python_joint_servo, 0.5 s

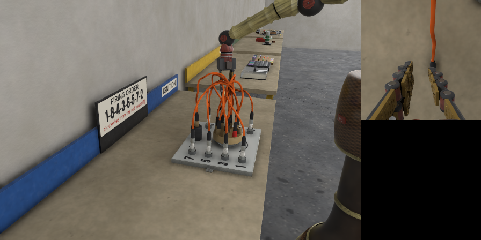R joints 32 39 61 20 6 65 -137, 646 -355 118, -3 14 -99, 98 20 0, 27. Torso joints 396. Base. Camera 925 1185 572, -2 -93 -37, -100 2 1
arm.servo_j([0.564, 0.687, 1.069, 0.342, 0.113, 1.140, -2.384])
arm.gripper.move(0.027)
torso.move(0.396)
base.move(0.000, 0.000, 0.000)

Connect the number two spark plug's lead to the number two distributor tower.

arm.servo_j([0.527, 0.894, 0.961, 0.278, 0.101, 1.098, -2.444])
